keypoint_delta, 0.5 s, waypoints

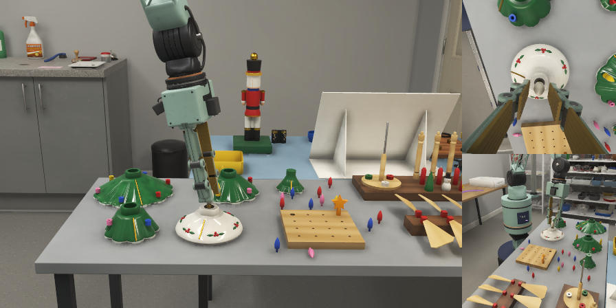R -49 404 1014, 19 98 -5, 26 0 97, 40. Base. Camera 513, 0 30 95, 100 -1 0

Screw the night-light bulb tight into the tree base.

R524500492477505518438505509 B500500500
